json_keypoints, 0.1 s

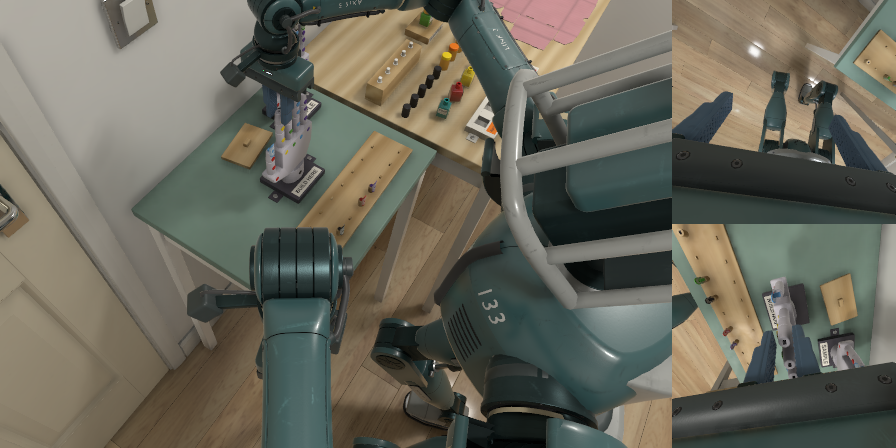R 478 -274 222, 1 0 -100, 95 -31 1, 20. L 316 156 311, 0 0 -100, 0 -100 0, 110. Base. Camera 259 336 877, 9 -53 -84, -97 -25 5
{"right": {"points": [477.7, -273.4, 342.4, 459.4, -267.2, 222.3, 497.5, -279.8, 222.6]}, "left": {"points": [316.2, 155.9, 431.0, 316.3, 90.7, 311.1, 316.2, 220.7, 310.9]}, "base": [0.0, 0.0, 0.000]}

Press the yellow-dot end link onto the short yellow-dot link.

{"right": {"points": [477.8, -273.2, 341.5, 455.0, -265.9, 221.4, 501.6, -281.4, 221.7]}, "left": {"points": [316.4, 155.8, 430.3, 316.4, 90.7, 310.4, 316.3, 220.7, 310.2]}, "base": [-0.1, 0.0, 0.000]}
